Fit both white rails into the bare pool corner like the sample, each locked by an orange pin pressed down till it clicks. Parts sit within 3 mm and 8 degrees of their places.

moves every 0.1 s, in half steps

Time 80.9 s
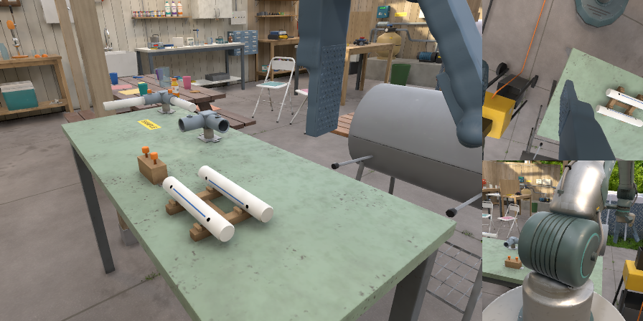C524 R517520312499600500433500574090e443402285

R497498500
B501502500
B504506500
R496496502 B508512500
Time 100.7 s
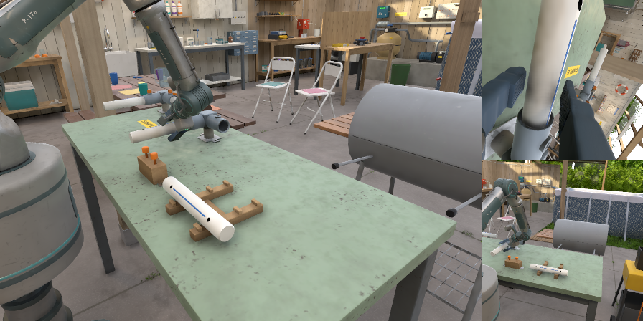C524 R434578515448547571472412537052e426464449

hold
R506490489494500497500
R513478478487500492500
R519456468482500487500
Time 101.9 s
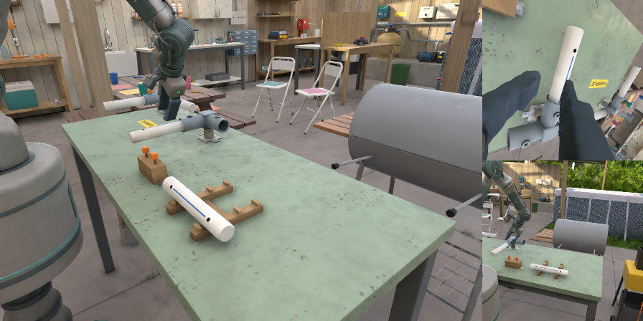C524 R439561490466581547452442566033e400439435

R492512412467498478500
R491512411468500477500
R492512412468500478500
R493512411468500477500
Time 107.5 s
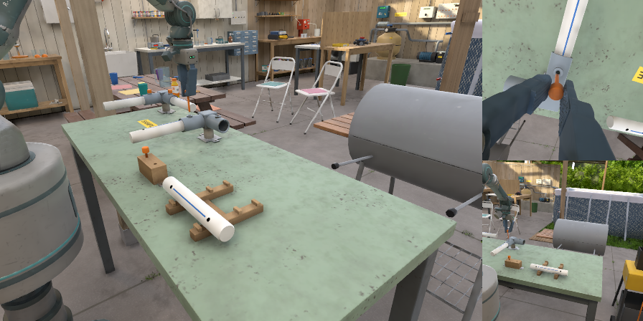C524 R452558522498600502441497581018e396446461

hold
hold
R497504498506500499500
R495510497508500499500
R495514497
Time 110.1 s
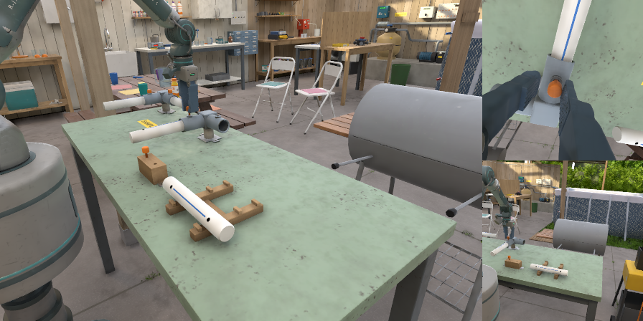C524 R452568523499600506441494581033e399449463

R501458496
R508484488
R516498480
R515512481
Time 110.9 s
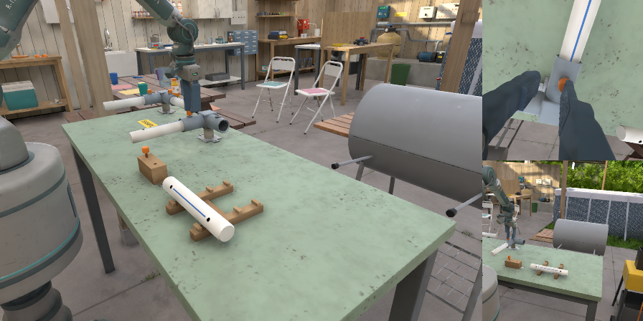C524 R454570520498600506441494581033e400449462

hold
R499522494
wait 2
R499498494
R501478488498502499519
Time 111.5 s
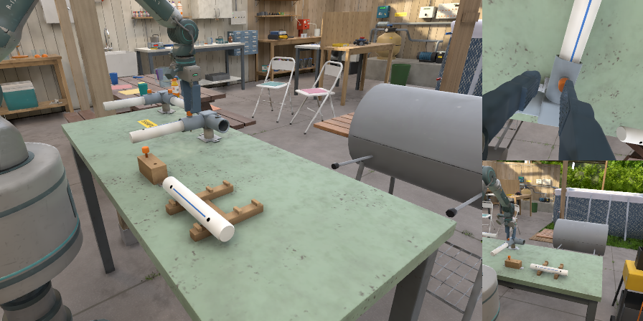C524 R454570520498600506441494581033e401450462

R503468459501514498500
R507468425507526497500
R510486400510534499500
R513500396512538499500
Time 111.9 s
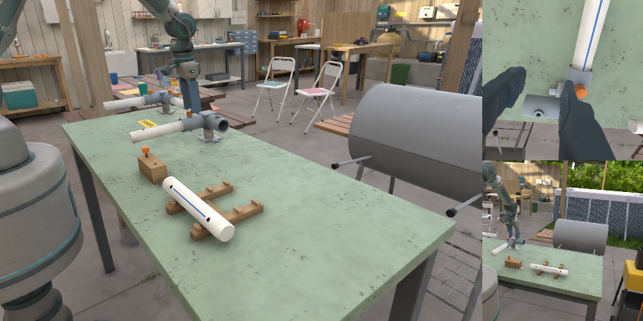C524 R456565510500600509451492587052e398443453

R514510395510540498500
R514510395509540499500
R513510396509538498500
R514510395508538499500
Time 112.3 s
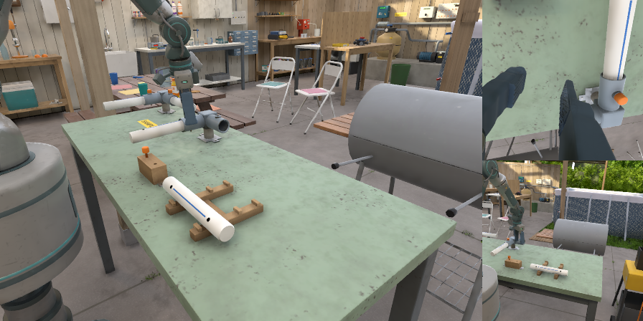C524 R459568487504598517479484597052e397438441

R512510395508538499500
R514510394510540498500
R513510395510540497500
R512510395508538499500
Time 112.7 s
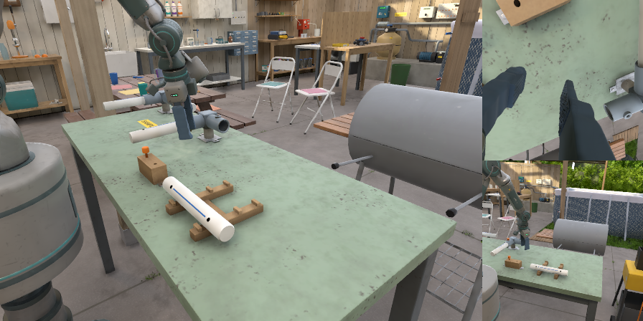C524 R462570466510597522506477597052e396436431

R512510396508538498500
R514510394508538499500
R512510393508540499500
R513510394508540498500
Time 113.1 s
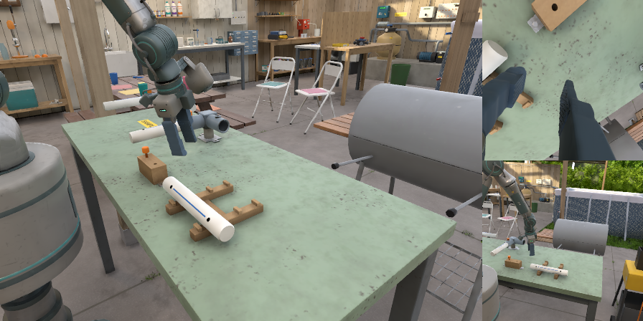C524 R465572444517595525532470590052e397435421

R513510396508538497500
R513512396509538498500
R512512395510538499500
R513510394508540500500
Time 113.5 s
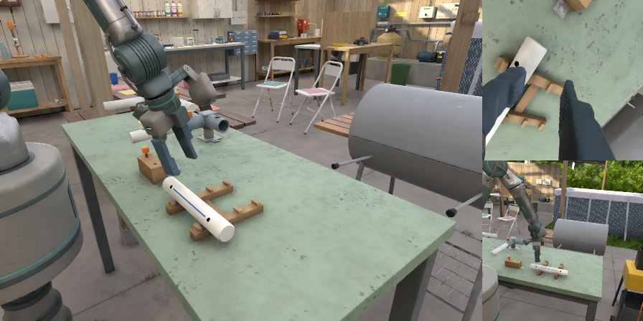C524 R469575423525593527554464576052e399436411

R513510395507538498500
R511508404507536498500
R508508423506530499500
R505504444504522500500
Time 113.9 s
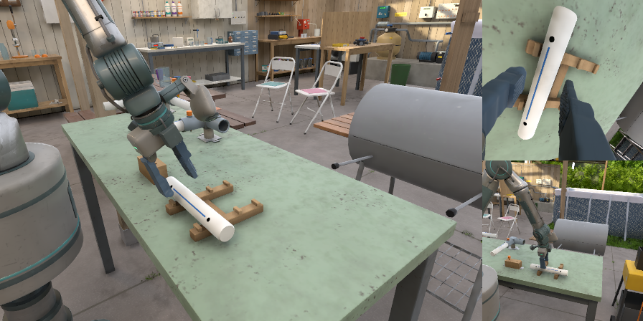C524 R471577404532591525571459558052e401438402

R502502472
R500498489
R497498501498500499500
hold
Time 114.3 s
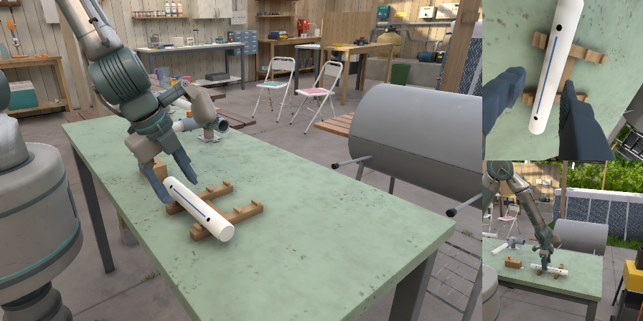C524 R472578400533591524573459554052e401439400

hold
R498496499
hold
hold
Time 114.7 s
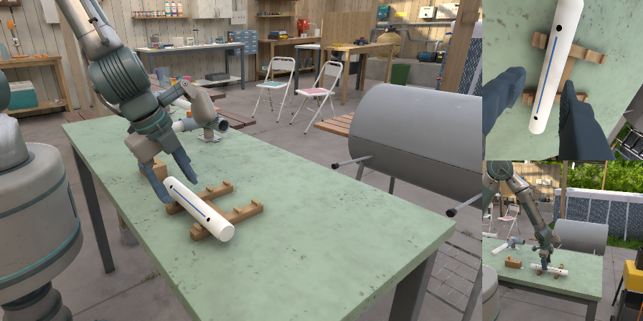C524 R472578400533591524573459554052e401439401

E507500
E528500
E560500
E596500
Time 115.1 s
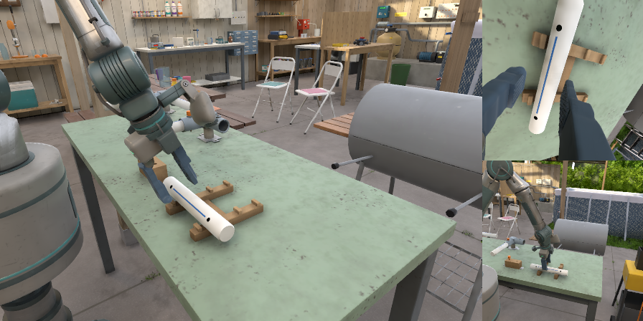C524 R472578400533591524573459554052e401439401

E626500
E646500
E652500
R497498501 E644500
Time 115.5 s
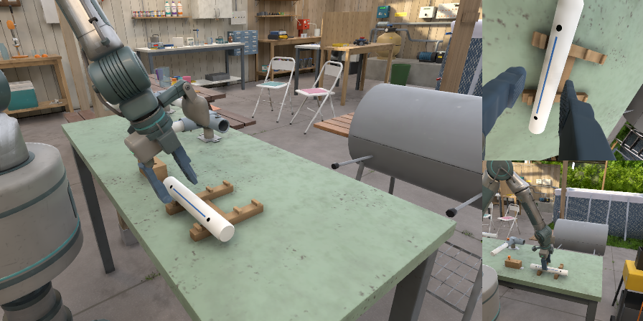C524 R472578400533591524573459554052e401439401

E623500
E591500
E554500
hold
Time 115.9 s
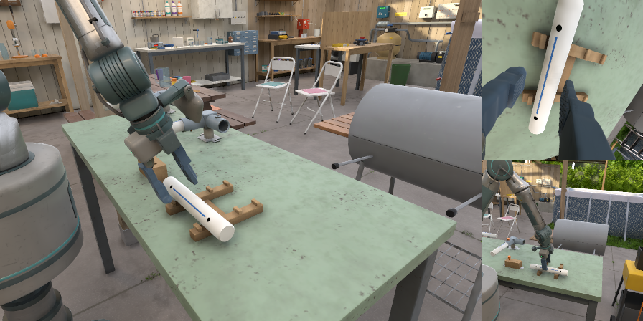C524 R472578400533591524573459554052e401439401

hold
hold
hold
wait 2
R504514505
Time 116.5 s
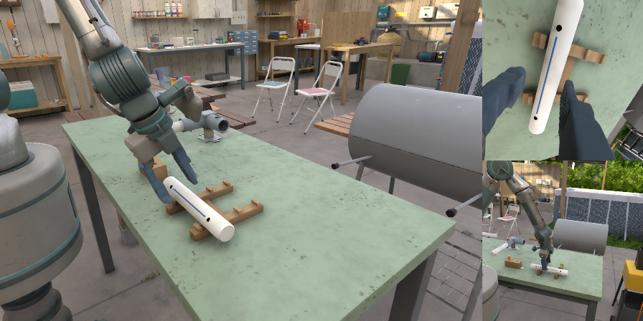C524 R472578400533591524573459554052e401439401

R509530508
R513544513
R515544511500502500500
R512542511
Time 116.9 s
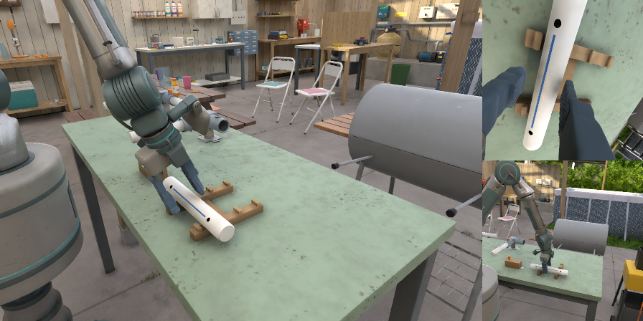C524 R475587402533591524574459554052e409444400

R511536509
R506528508500500500500
R501520504500500500460
R498510501500500500460
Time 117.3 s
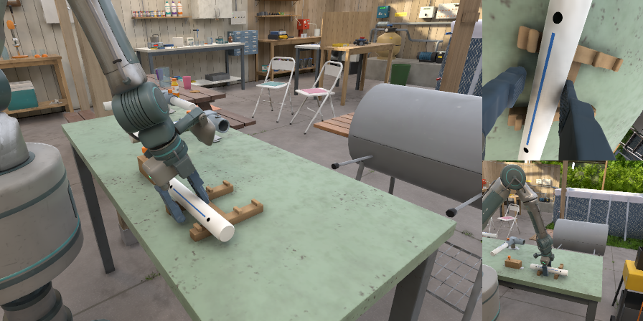C524 R477593404533591524574460554050e415448399

R496504498500500500460
R496500498500500500460
R496498498500500500490
R497498500500500500490
R497498500500500500490
hold
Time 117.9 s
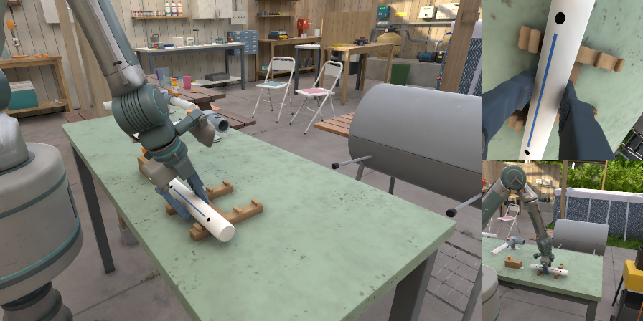C524 R477593404532591524574460554035e415448399

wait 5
R494498502
hold
hold
R498498501
hold
hold
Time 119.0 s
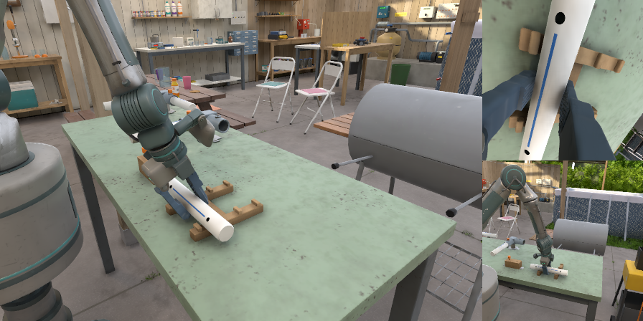C524 R476593404532592524574460554035e415448399

R497476500
R498452504
R506432519497500503500
R515430542492500509500
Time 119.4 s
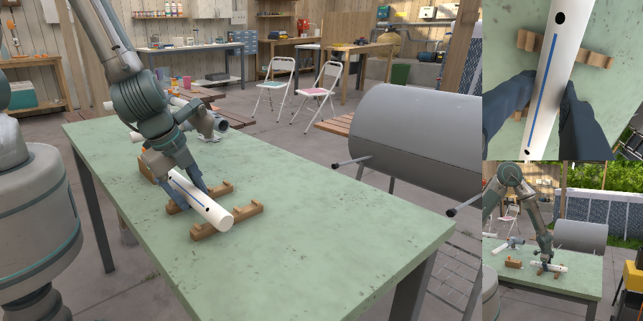C524 R476587404532592524574460554035e410444402

R527456569487500516500
R534486587485500519500
R540506597484500521500
R539508598483500522500
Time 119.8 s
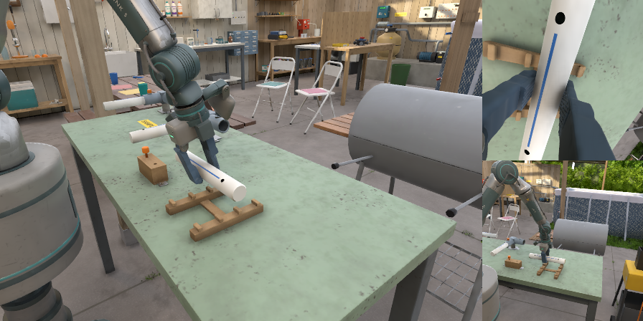C524 R484582421519597514578476557035e412444414

R538508599483500523500
R539508599484500523500
R538506599483500522500
R540506600484500523500
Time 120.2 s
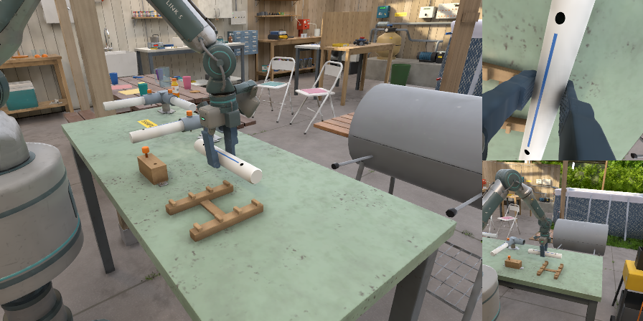C524 R491584439505600504580494559035e422453428

R539508600484500521500
R540508599485500521500
R539508600483500522500
R539506600483500523500
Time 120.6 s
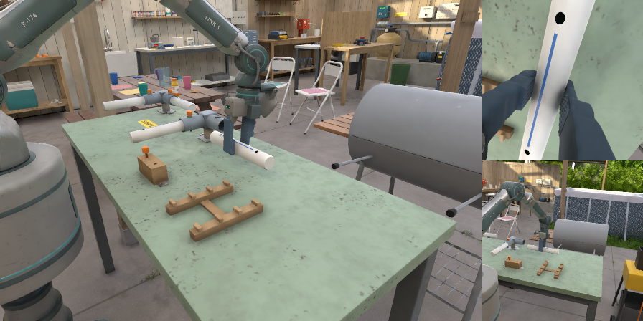C524 R500586461486599490579517558035e433470443

R536506593485500521500
R532504583486500517500
R520502571489500512500
R501498558494500508500
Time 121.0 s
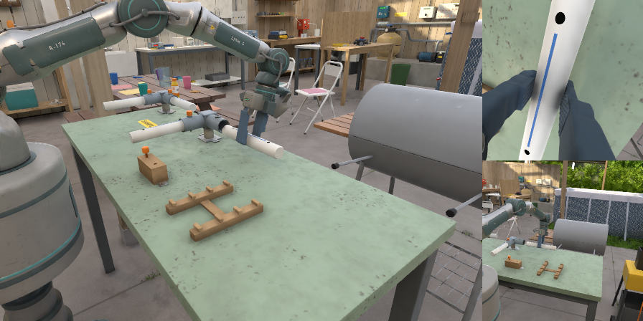C524 R507588479473594480576534556035e442495455

R491496540498500504500
R490494517
R494496504500500500500
hold
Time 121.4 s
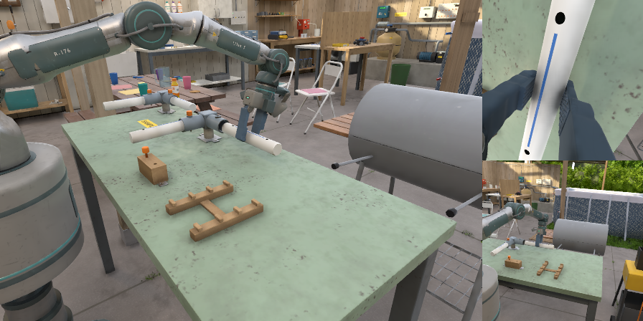C524 R506588484471593479575536555035e442499458

hold
R491492509499500502500
R486490516
R480492522
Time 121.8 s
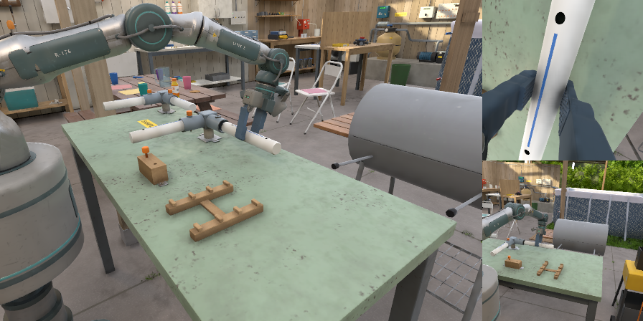C524 R505588485470593479575537555035e442500459

R477494523
R473494532
R466494542
R461496550
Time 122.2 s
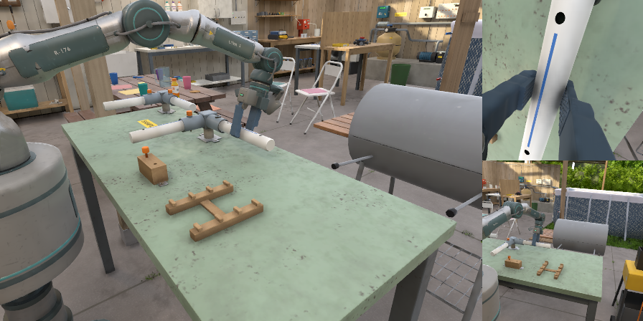C524 R501587492470593478575537555035e440498462

R459496550
R464494543
R471494535
R477494527
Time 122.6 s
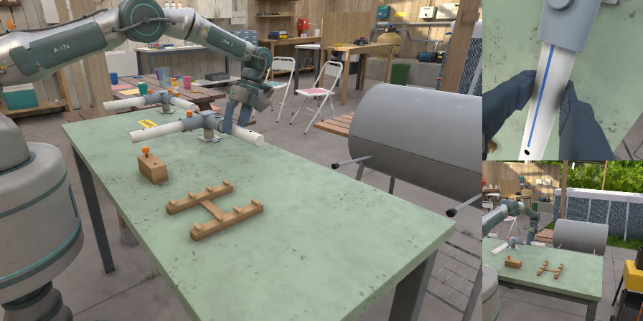C524 R494587501471593478575537555035e436496467

R482496521
hold
R493496506
hold
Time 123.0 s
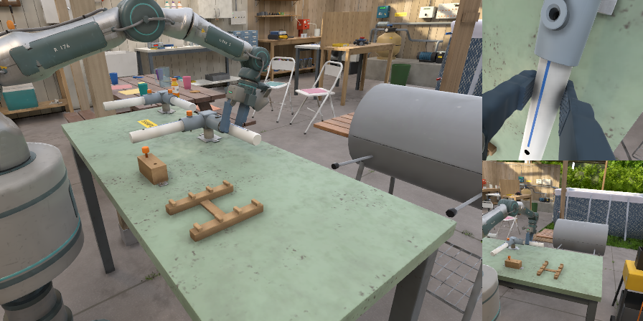C524 R492588503471593478575537555035e435496468

hold
R494496504500500500516
hold
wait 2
R496498498
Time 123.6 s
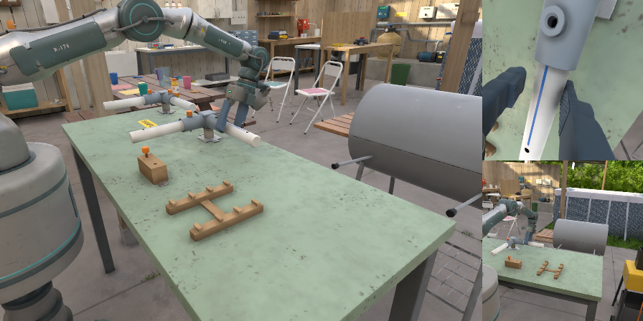C524 R492587504471593478575537556052e435496469

hold
R501498498
R507500499
R509502500
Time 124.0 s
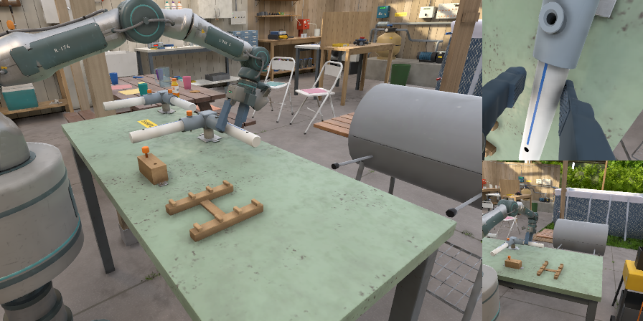C524 R493587504470593478575537555052e436497469

hold
hold
hold
hold
